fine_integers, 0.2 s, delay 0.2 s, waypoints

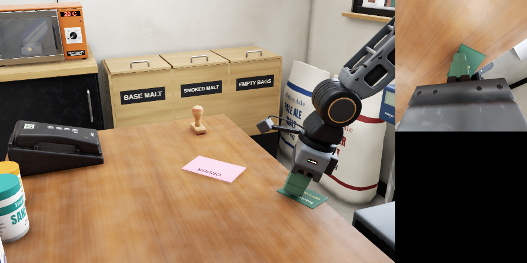R 206 324 18, 16 26 -95, 84 -54 -1, 0. Camera -366 703 419, 88 -28 -39, -31 -95 -2
20640,32372,1847,-25986,-14161,-3999,0

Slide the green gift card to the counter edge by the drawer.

20635,31955,1429,-26072,-14166,-3934,117
